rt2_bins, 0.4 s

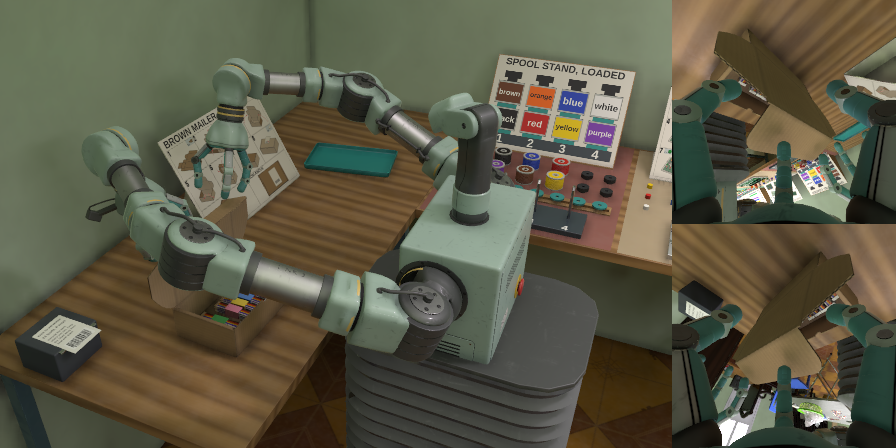R 605 -78 1056, 1 37 -93, -98 -16 -7, 93, tips 0 -55 146, 48 27 146, -47 27 147. L 613 133 1057, -1 -37 -93, 97 -23 8, 94, tips 0 55 147, 48 -27 146, -47 -27 147. Base. Camera -210 1035 1817, 36 -76 -54, -91 -43 -1

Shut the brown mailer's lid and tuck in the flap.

0 132 128 127 132 109 167 88 128 128 128 128 128 128 128 128 128 131 128 128 121 110 89 87 128 128 128 128 128 128 128 128 128 128 128 128
